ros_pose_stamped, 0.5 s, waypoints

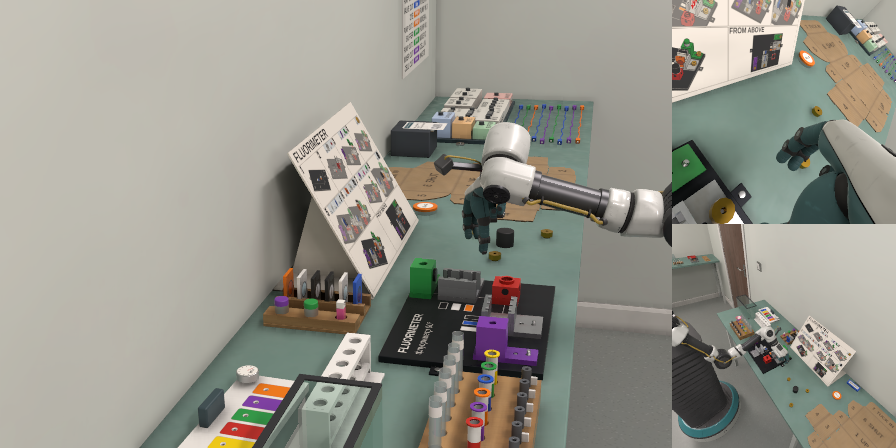R 493 -471 75, 0 0 -100, 20 -98 0, 60, tips 15 9 125, 24 84 126, 7 84 125, -10 42 64, -21 39 58. Base. Camera 577 1108 670, 10 -94 -34, -99 -10 -3
pose: {position: {x: 0.4933, y: -0.4710, z: 0.0754}, orientation: {x: -0.995, y: -0.102, z: -0.003, w: 0.002}}
gripper: {position: 0.0600}
thumb: {thumb_x: 0.0151, thumb_y: 0.0091, thumb_z: 0.1245}
index: {index_x: 0.0236, index_y: 0.0840, index_z: 0.1256}
middle: {middle_x: 0.0067, middle_y: 0.0842, middle_z: 0.1253}
ring: {ring_x: -0.0100, ring_y: 0.0417, ring_z: 0.0638}
little: {little_x: -0.0214, little_y: 0.0385, little_z: 0.0578}
base: {forward: 0.0000, left: 0.0000, turn_left: 0.000}

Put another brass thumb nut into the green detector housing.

pose: {position: {x: 0.4550, y: -0.5779, z: 0.0720}, orientation: {x: -0.960, y: -0.279, z: -0.003, w: -0.001}}
gripper: {position: 0.0590}
thumb: {thumb_x: 0.0155, thumb_y: 0.0092, thumb_z: 0.1246}
index: {index_x: 0.0236, index_y: 0.0837, index_z: 0.1256}
middle: {middle_x: 0.0066, middle_y: 0.0851, middle_z: 0.1253}
ring: {ring_x: -0.0101, ring_y: 0.0405, ring_z: 0.0653}
little: {little_x: -0.0214, little_y: 0.0390, little_z: 0.0594}
base: {forward: -0.0001, left: 0.0001, turn_left: 0.000}
